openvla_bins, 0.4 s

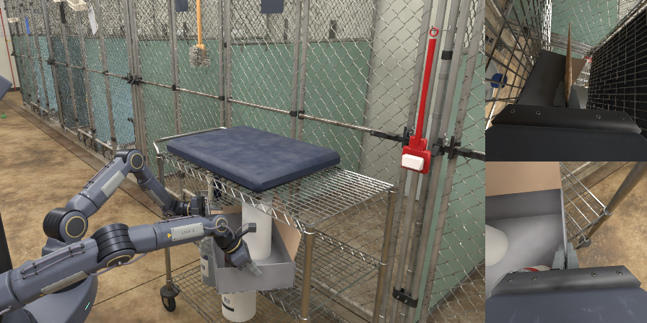R 47 358 1241, 60 73 34, 13 32 -94, 4. L -98 209 1629, 97 0 -26, -3 -99 -13, 3. Camera 1371, 0 -95 -33

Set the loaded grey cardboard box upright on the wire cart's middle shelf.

128 128 128 128 128 128 49 128 128 128 128 128 128 0
